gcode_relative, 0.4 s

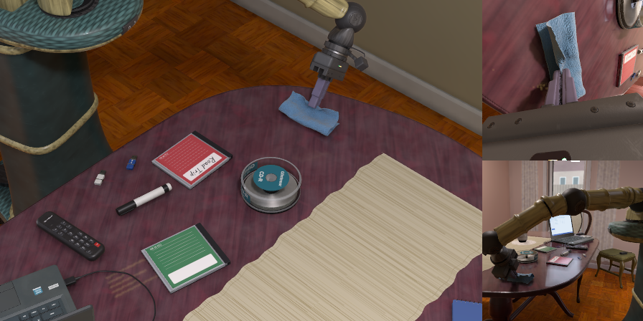R 622 194 31, -8 -64 -77, -14 -75 64, 2. Camera 1182 -1213 1328, -34 62 -71, 88 48 0

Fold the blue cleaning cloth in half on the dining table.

G91 G1 X-0.2 Y1.5 Z-7.8 A-0.2 B-1.0 C0.6 S2.2
